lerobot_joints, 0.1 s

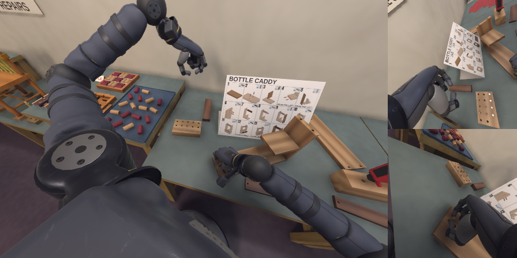R joints 52 17 -81 114 38 -66 26, 365 115 25, 2 3 -100, 39 92 4, 5, tips 17 32 106, 18 58 107, 7 45 63, -10 43 56, -22 41 51. L joints 81 81 -53 110 97 -80 2, 470 360 313, 0 0 -100, -88 48 0, 7, tips 17 -32 106, 18 -63 107, 7 -44 74, -10 -40 66, -22 -39 59. Torso joints 662. Base. Head 40 51. Camera 109 49 568, 48 41 -77, 64 -77 0
{"right_j1.pos": 52.0, "right_j2.pos": 16.5, "right_j3.pos": -81.3, "right_j4.pos": 114.5, "right_j5.pos": 38.2, "right_j6.pos": -65.8, "right_j7.pos": 26.5, "right_grip.pos": 5, "right_thumb_x.pos": 17.5, "right_thumb_y.pos": 31.7, "right_thumb_z.pos": 105.7, "right_index_x.pos": 18.4, "right_index_y.pos": 57.9, "right_index_z.pos": 107.3, "right_middle_x.pos": 6.7, "right_middle_y.pos": 45.1, "right_middle_z.pos": 62.5, "right_ring_x.pos": -9.9, "right_ring_y.pos": 42.5, "right_ring_z.pos": 56.1, "right_little_x.pos": -22.3, "right_little_y.pos": 41.3, "right_little_z.pos": 51.0, "left_j1.pos": 81.3, "left_j2.pos": 80.5, "left_j3.pos": -52.8, "left_j4.pos": 110.1, "left_j5.pos": 97.5, "left_j6.pos": -80.5, "left_j7.pos": 2.5, "left_grip.pos": 7, "left_thumb_x.pos": 17.4, "left_thumb_y.pos": -31.6, "left_thumb_z.pos": 106.3, "left_index_x.pos": 18.2, "left_index_y.pos": -62.7, "left_index_z.pos": 107.4, "left_middle_x.pos": 6.6, "left_middle_y.pos": -43.6, "left_middle_z.pos": 74.2, "left_ring_x.pos": -9.8, "left_ring_y.pos": -40.3, "left_ring_z.pos": 65.9, "left_little_x.pos": -21.7, "left_little_y.pos": -39.1, "left_little_z.pos": 59.3, "t1.pos": 661.7, "forward.pos": 0.0, "left.pos": 0.0, "turn_left.pos": 0.0, "pan.pos": 40.1, "tilt.pos": 50.8}

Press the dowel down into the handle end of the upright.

{"right_j1.pos": 52.0, "right_j2.pos": 16.5, "right_j3.pos": -81.3, "right_j4.pos": 114.5, "right_j5.pos": 38.2, "right_j6.pos": -65.8, "right_j7.pos": 26.5, "right_grip.pos": 7, "right_thumb_x.pos": 17.5, "right_thumb_y.pos": 31.4, "right_thumb_z.pos": 105.7, "right_index_x.pos": 17.9, "right_index_y.pos": 62.0, "right_index_z.pos": 107.5, "right_middle_x.pos": 6.7, "right_middle_y.pos": 44.1, "right_middle_z.pos": 68.5, "right_ring_x.pos": -9.9, "right_ring_y.pos": 39.9, "right_ring_z.pos": 60.8, "right_little_x.pos": -21.3, "right_little_y.pos": 39.3, "right_little_z.pos": 55.1, "left_j1.pos": 81.3, "left_j2.pos": 80.5, "left_j3.pos": -52.8, "left_j4.pos": 110.1, "left_j5.pos": 97.5, "left_j6.pos": -80.5, "left_j7.pos": 2.5, "left_grip.pos": 7, "left_thumb_x.pos": 17.5, "left_thumb_y.pos": -31.6, "left_thumb_z.pos": 106.3, "left_index_x.pos": 17.8, "left_index_y.pos": -61.9, "left_index_z.pos": 107.3, "left_middle_x.pos": 6.6, "left_middle_y.pos": -43.6, "left_middle_z.pos": 74.3, "left_ring_x.pos": -9.8, "left_ring_y.pos": -40.3, "left_ring_z.pos": 66.0, "left_little_x.pos": -21.6, "left_little_y.pos": -39.1, "left_little_z.pos": 59.4, "t1.pos": 661.7, "forward.pos": 0.0, "left.pos": 0.0, "turn_left.pos": 0.0, "pan.pos": 39.9, "tilt.pos": 50.8}
